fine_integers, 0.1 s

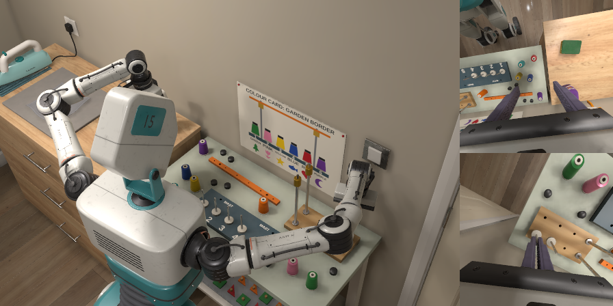R 548 -415 100, 0 0 -100, -21 98 0, 6. L 442 310 326, 8 -1 -100, 14 99 0, 90. Base. Camera -547 -761 1554, 57 43 -70, 56 -83 -6
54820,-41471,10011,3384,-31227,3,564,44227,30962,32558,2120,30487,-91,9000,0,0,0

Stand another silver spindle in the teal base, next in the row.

53518,-40583,12211,3377,-31232,4,0,44213,30966,32565,2121,30484,-90,9000,-3,-1,0
